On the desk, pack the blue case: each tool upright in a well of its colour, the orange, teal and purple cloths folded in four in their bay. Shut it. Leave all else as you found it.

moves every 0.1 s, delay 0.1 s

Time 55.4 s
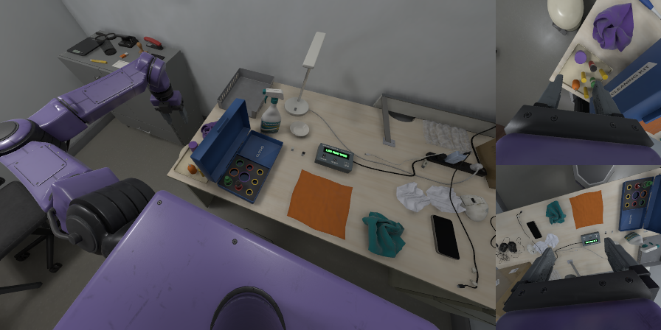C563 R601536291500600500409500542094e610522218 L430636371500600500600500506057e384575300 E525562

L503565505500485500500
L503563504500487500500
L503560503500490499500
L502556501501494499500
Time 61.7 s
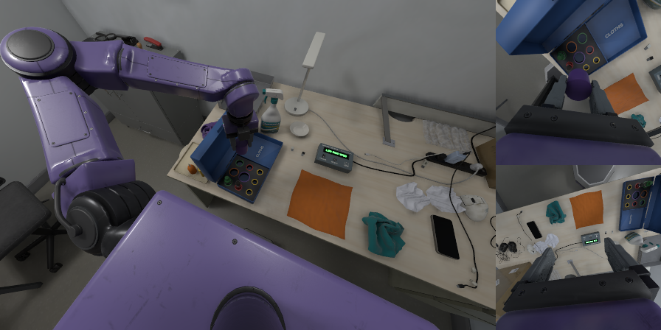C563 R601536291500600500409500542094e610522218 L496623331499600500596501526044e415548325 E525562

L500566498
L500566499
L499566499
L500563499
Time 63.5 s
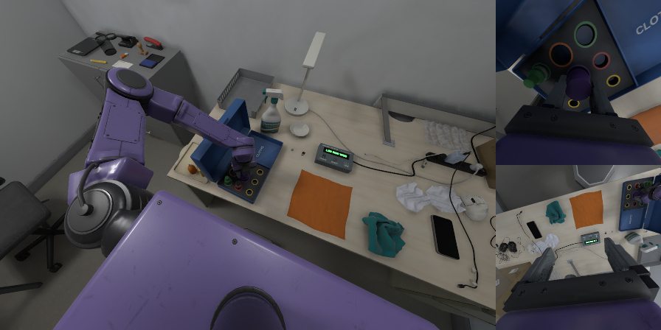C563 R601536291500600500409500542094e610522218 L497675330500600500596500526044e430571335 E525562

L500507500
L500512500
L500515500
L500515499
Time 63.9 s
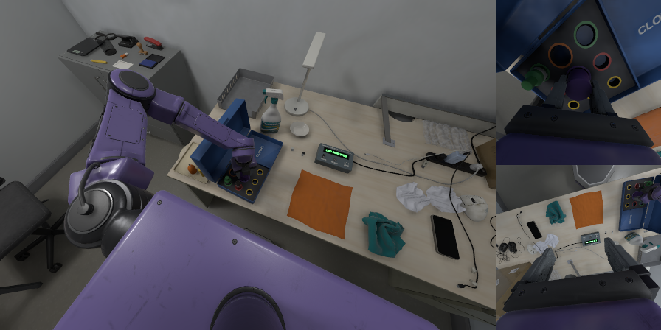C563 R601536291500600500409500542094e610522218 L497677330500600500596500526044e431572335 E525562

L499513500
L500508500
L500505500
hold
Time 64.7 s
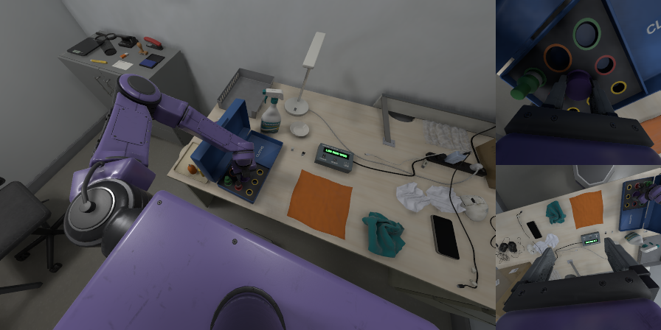C563 R601536291500600500409500542094e610522218 L497683330500600500596500526044e432575335 E525562

hold
hold
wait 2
L500498500
L500496500
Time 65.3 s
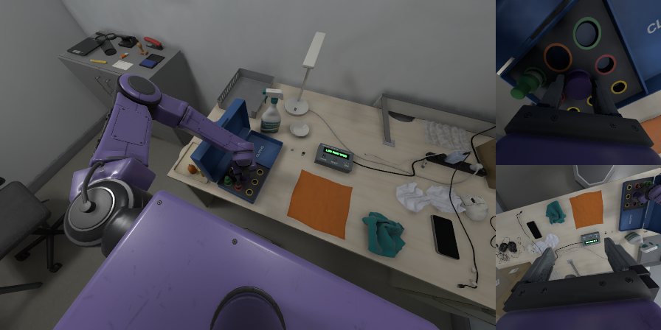C563 R601536291500600500409500542094e610522218 L497683329500600500596500526053e432575335 E525562

L500488500
L500479500
L500468500
L499459500
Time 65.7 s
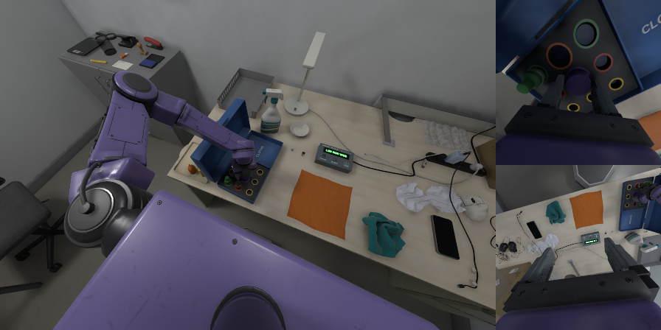C563 R601536291500600500409500542094e610522218 L497678329500600500596500526053e431573335 E525562

L500452500
L499447500
L500442500
L500439500
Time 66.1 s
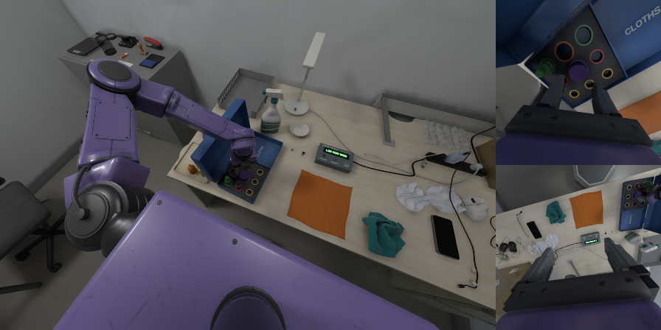C563 R601536291500600500409500542094e610522218 L497663330500600500596500526053e426565333 E525562

L499436499
L497436499499499500500
L492436497498499500500
L486438496497498499500
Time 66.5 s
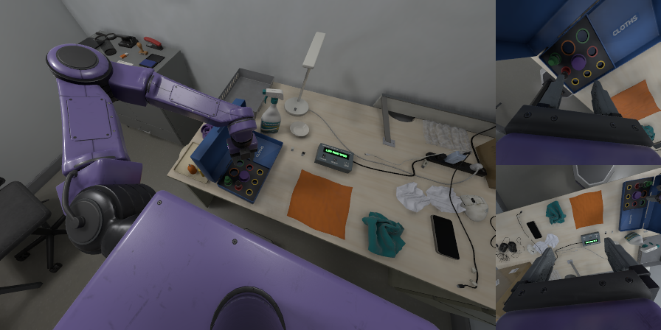C563 R601536291500600500409500542094e610522218 L497642330500600500596500527053e420556329 E525562

L478442495496498499500
L470448496495497499500
L461460501494496499500
L454472506494496499500
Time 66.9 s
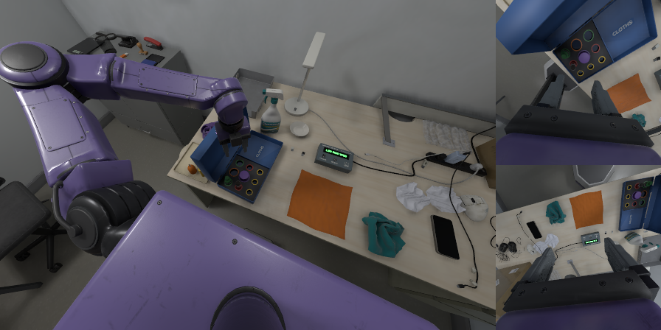C563 R601536291500600500409500542094e610522218 L489623328502600496596499529053e408552322 E525562

L447485511493496498500
L442495515493497498500
L439500518493497498500
L437503519494497499500
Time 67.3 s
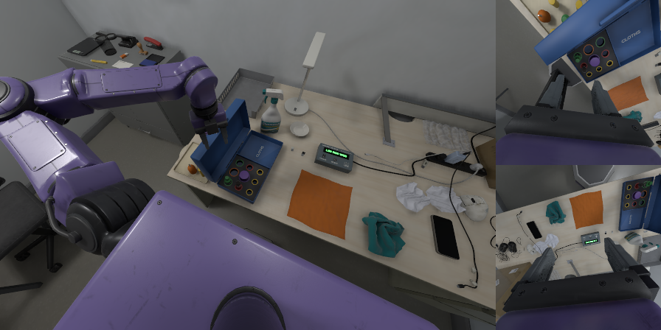C563 R601536291500600500409500542094e610522218 L473618332505599489594499533053e393560311 E525562

L437504519494497499500
L437504519494496499500
L438505519493496499500e487533471
L439507518493496499500
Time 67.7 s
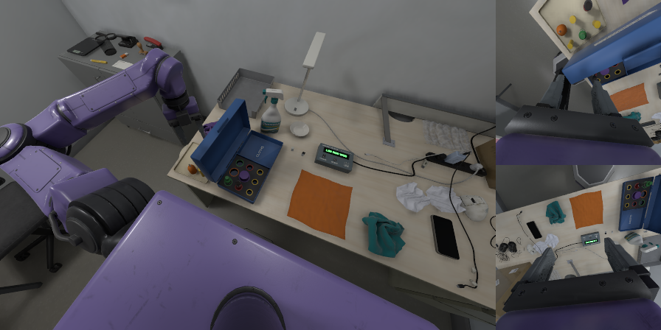C563 R601536291500600500409500542094e610522218 L453619339508598483593498537053e383577298 E525562

L445514515494497499500
L454523511496497500500
L468537505497498500500
L481549500498498501500
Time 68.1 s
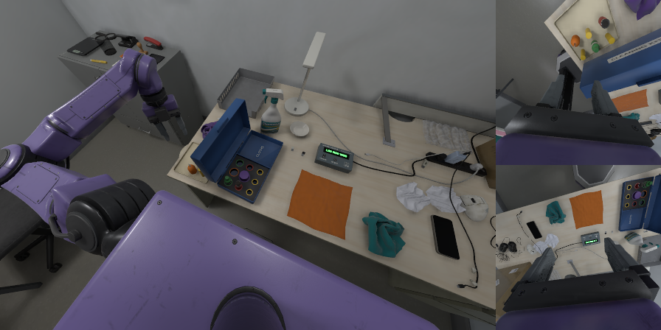C563 R601536291500600500409500542094e610522218 L436623343511597477592499540053e381584290 E525562

L491558496
L496563493500498501500
L499564492
L500564492
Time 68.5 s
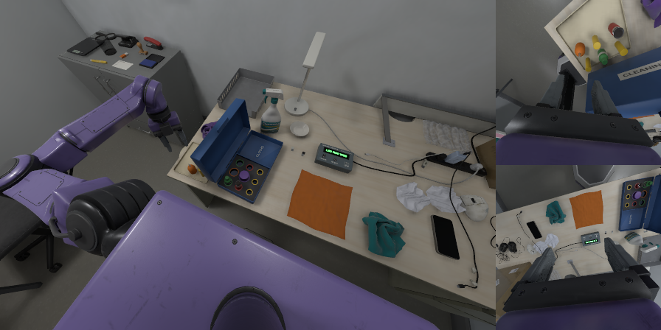C563 R601536291500600500409500543094e610522218 L433642342511596476591500542053e380588286 E525562

L501562493
L502559494501499500500
L503554495e505514501
L503549497
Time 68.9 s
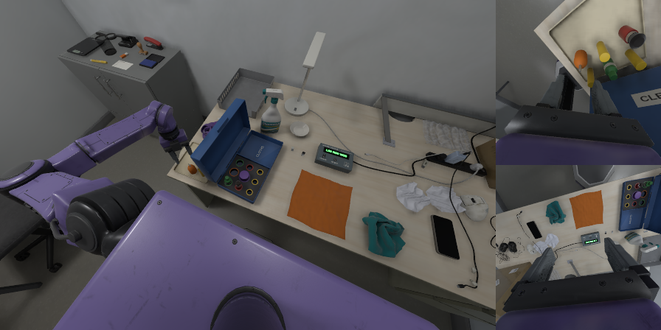C563 R601536291500600500409500542094e610522218 L433662340511597476590501543053e380592285 E525562

L502543498
L501538499
L500532500
L500526500
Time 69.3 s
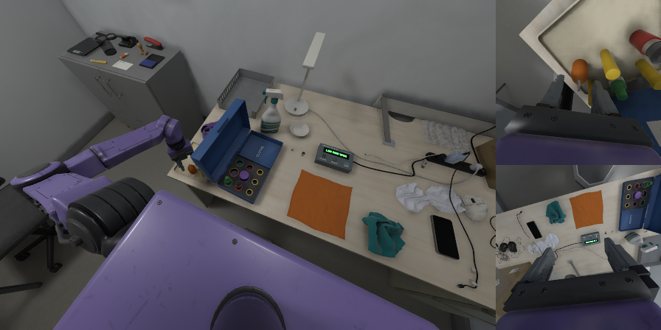C563 R601536291500600500409500542094e610522218 L434676339511597476590500543053e382596287 E525562

L500517500
L500510500
hold
hold
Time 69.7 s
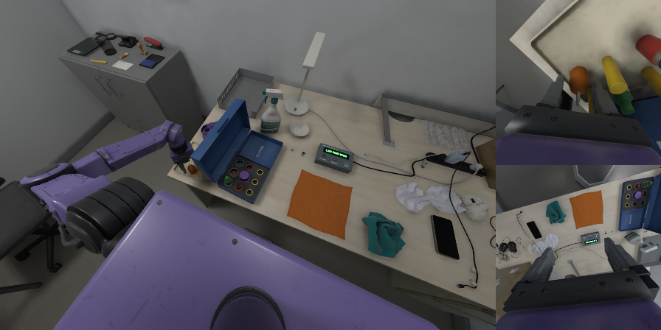C563 R601536291500600500409500542094e610522218 L434682339511597477590500543053e383599287 E525562

hold
hold
L500500500500500500497
hold
L500500500500500500497
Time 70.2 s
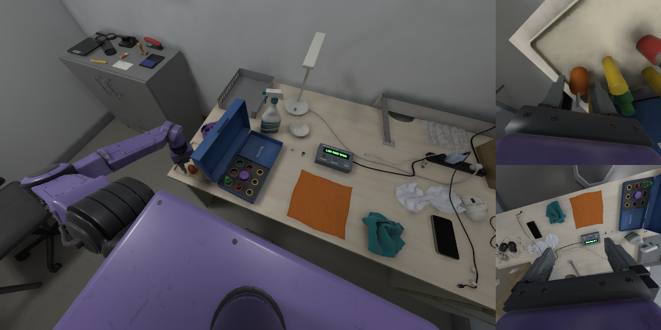C563 R601536291500600500409500542094e610522218 L434682339511597477590500543050e384599287 E525562

hold
L500499500500500500497
hold
L500499500500500500497
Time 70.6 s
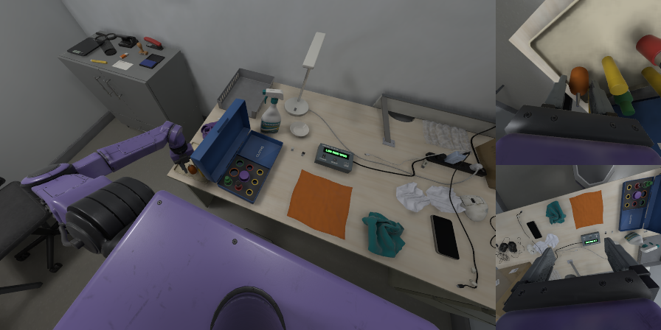C563 R601536291500600500409500542094e610522218 L434682339511597477590500543044e384599287 E525562

hold
L500500500500500500497
hold
L500500500500500500497
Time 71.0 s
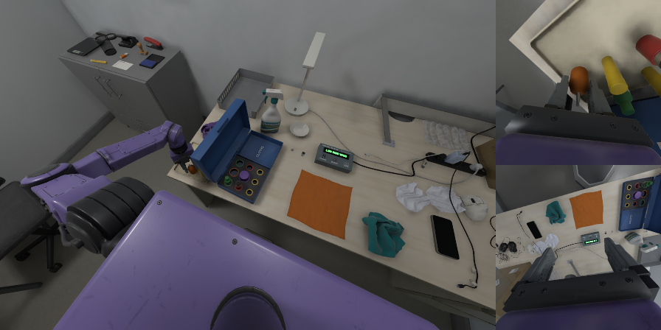C563 R601536291500600500409500542094e610522218 L434682339511597477590500543038e384599287 E525562

hold
L500500500500500500497
hold
L500500500500500500497
L500500500500500500497
L500500500500500500497
L500500500500500500497
L500500500500500500497
L500500500500500500497
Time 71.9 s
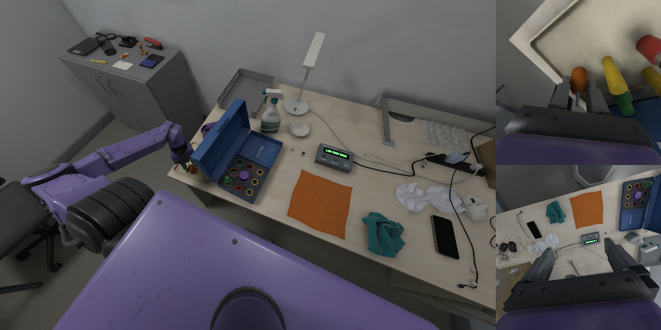C563 R601536291500600500409500542094e610522218 L434682339511597477590500543031e384599287 E525562

L500500500500500500497
L500499500500500500497
L500496500500500500497
L500487500500500500497
L500477500500500500497
L499466500500500500497
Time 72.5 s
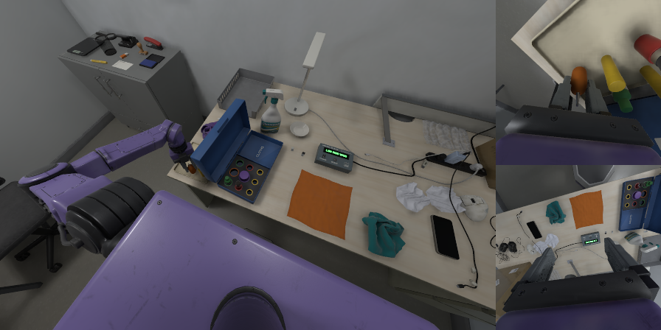C563 R601536291500600500409500542094e610522218 L434680339511597477590500543030e383598287 E525562

L498456500
L497448501500500500497
L496442502
L495438503499500500497
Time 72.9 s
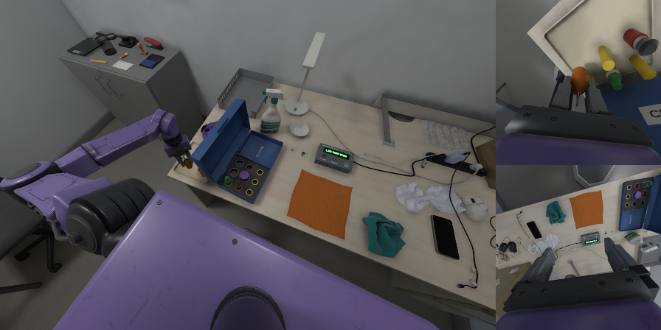C563 R601536291500600500409500542094e610522218 L433666340511597477590500543029e381594285 E525562

L493435504499501500500
L494434504499502500500
L496434504499504500497
L502436504499508500500
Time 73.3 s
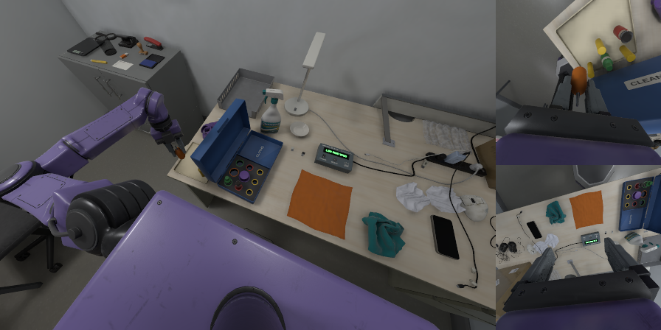C563 R601536291500600500409500542094e610522218 L431645341511597477591500542029e379590283 E525562

L508439504499513500500
L514442504500518500500
L518445504500522500500
L522451502500524500497
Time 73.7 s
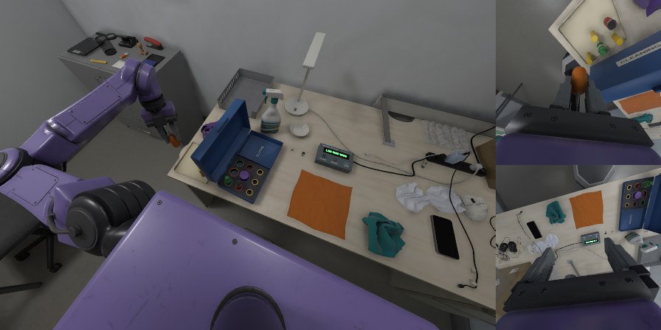C563 R601536291500600500409500542094e610522218 L433625343507597476596500528029e380584288 E525562

L524459500499525500500
L527472497499525500500
L529484494499524500500
L531493492500524500500
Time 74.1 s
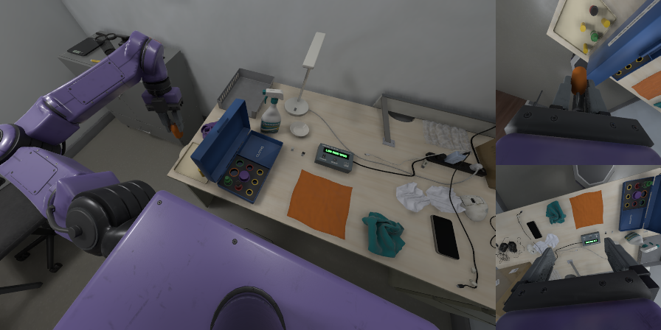C563 R601536291500600500409500542094e610522218 L441613342500597474600500501029e383576297 E525562

L532499490500524500500
L532501489500525500500
L531502490500523500500
L522501493500517499500
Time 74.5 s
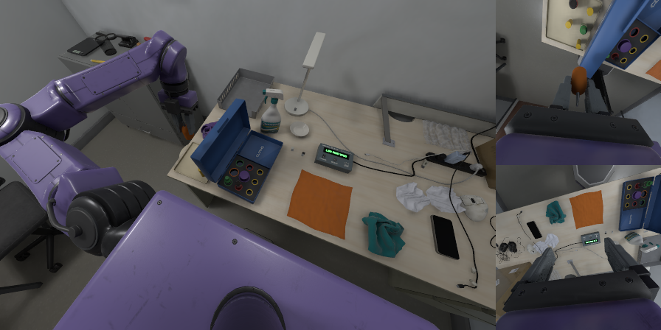C563 R601536291500600500409500542094e610522218 L452612339492597475596501473029e387569304 E525562

hold
L504500498
hold
hold
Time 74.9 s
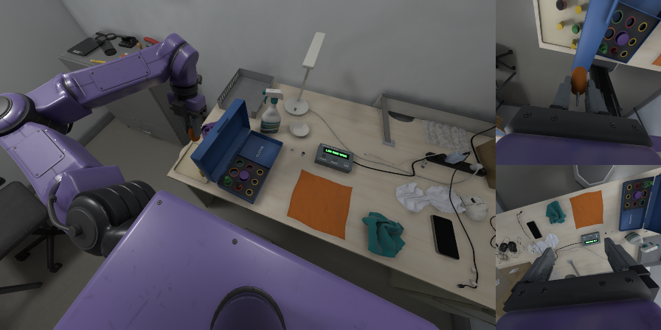C563 R601536291500600500409500542094e610522218 L456612338490597476593500462029e389566308 E525562

hold
L511500497500507500500
L521501494500515500500
L530501492500522500500
